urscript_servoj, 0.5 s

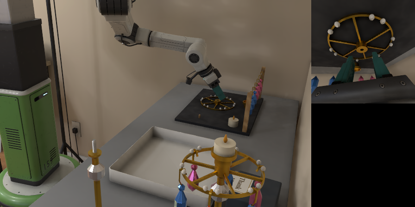R joints -110 64 105 107 -45 -54 -29, 687 329 858, 51 20 -84, -38 93 0, 45. Torso joints 484. Base. Camera 759 -1019 1367, -24 89 -39, 96 27 1
servoj([-1.9268, 1.1128, 1.8334, 1.8651, -0.7850, -0.9491, -0.5119])
rq_move(132)
set_torso([0.484])
set_base([0.000, 0.000, 0.0000])

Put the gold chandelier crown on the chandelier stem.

servoj([-1.9331, 1.0830, 1.8624, 1.8232, -0.7603, -0.9091, -0.4927])
set_base([0.000, 0.000, 0.0003])
